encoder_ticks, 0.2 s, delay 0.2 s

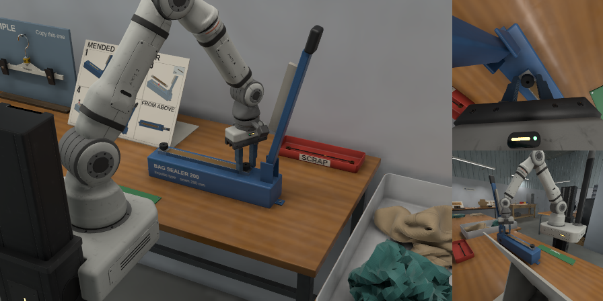R joints 28 30 118 0 32 -86, 463 -212 898, -1 0 -100, -86 52 1, 33. Torso joints 521. Base. Camera -928 -828 1803, 78 38 -49, 43 -90 -1
2363,2392,3396,2046,2414,1065,33,521,0,0,2048

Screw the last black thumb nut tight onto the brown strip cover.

2363,2392,3395,2046,2414,1069,17,521,0,0,2048
